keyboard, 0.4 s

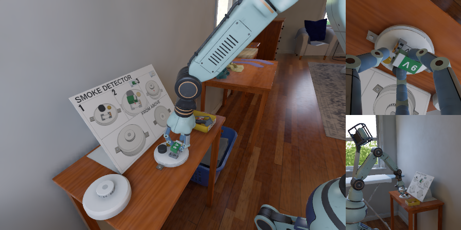R -2 414 486, -15 98 16, -51 6 -86, 33, tips 0 -33 147, 19 7 150, -18 6 149. Camera 474, -2 51 86, 100 5 0

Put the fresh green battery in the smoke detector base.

> f7 w1 x15
